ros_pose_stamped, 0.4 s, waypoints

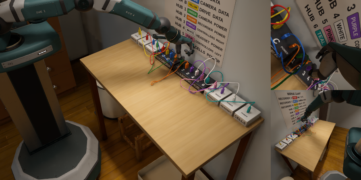R 381 717 100, 36 1 -93, -3 100 0, 12, tips 17 28 106, 17 66 108, 6 43 74. Base. Camera 1149 -60 897, -62 38 -68, 56 83 -5
pose: {position: {x: 0.3815, y: 0.7169, z: 0.1000}, orientation: {x: -0.016, y: 0.983, z: 0.003, w: 0.184}}
gripper: {position: 0.0123}
thumb: {thumb_x: 0.0172, thumb_y: 0.0276, thumb_z: 0.1061}
index: {index_x: 0.0173, index_y: 0.0664, index_z: 0.1079}
middle: {middle_x: 0.0058, middle_y: 0.0434, middle_z: 0.0740}
base: {forward: 0.0000, left: 0.0000, turn_left: 0.000}

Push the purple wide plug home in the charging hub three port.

pose: {position: {x: 0.3812, y: 0.7170, z: 0.1000}, orientation: {x: -0.016, y: 0.983, z: 0.004, w: 0.184}}
gripper: {position: 0.0128}
thumb: {thumb_x: 0.0171, thumb_y: 0.0269, thumb_z: 0.1062}
index: {index_x: 0.0169, index_y: 0.0662, index_z: 0.1079}
middle: {middle_x: 0.0057, middle_y: 0.0435, middle_z: 0.0741}
base: {forward: 0.0133, left: 0.0000, turn_left: 0.001}
